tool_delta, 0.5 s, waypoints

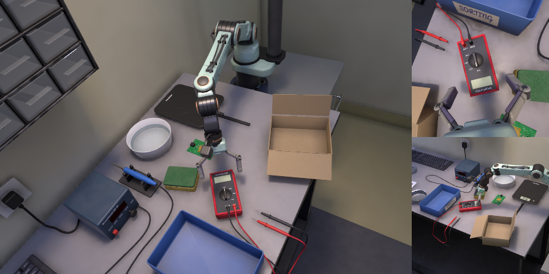R -65 672 448, 4 91 -40, -99 0 -11, 92. Camera 731, -12 75 65, 99 16 0

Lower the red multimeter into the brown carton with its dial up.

R500500543500500500500
